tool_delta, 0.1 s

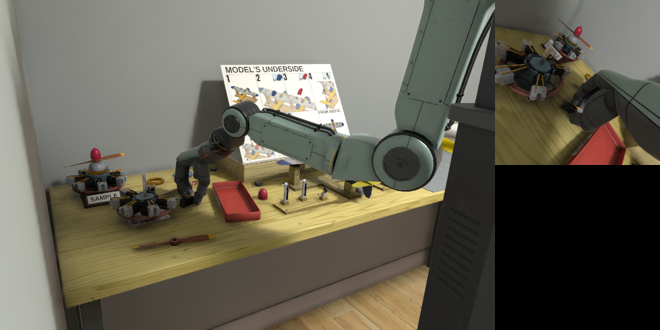R -132 372 877, -8 99 7, -75 -11 65, 15, tips 19 39 148, 30 72 150, 8 74 149, -14 49 73. Camera 1196, 1 31 95, 100 -2 0

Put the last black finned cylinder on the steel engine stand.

R500501495500500500485t504535485i497482493m499484492r500501498
